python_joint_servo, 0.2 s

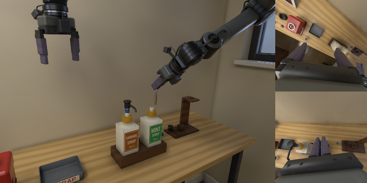R joints 67 28 -122 116 6 -62 -88, 402 10 303, 63 35 -69, 49 -87 0, 8. L joints -39 110 20 133 -63 -3 -1, 326 369 429, 4 0 -100, 59 -81 2, 94. Torso joints 714. Base. Camera -289 283 485, 93 -26 -27, -26 -97 2
right.servo_j([1.161, 0.485, -2.134, 2.017, 0.113, -1.075, -1.541])
right.gripper.move(0.008)
left.servo_j([-0.674, 1.927, 0.354, 2.323, -1.104, -0.053, -0.013])
left.gripper.move(0.094)
torso.move(0.714)
base.move(0.000, 0.000, 0.000)

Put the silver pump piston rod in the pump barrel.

right.servo_j([1.151, 0.449, -2.124, 2.014, 0.090, -1.071, -1.548])
right.gripper.move(0.000)
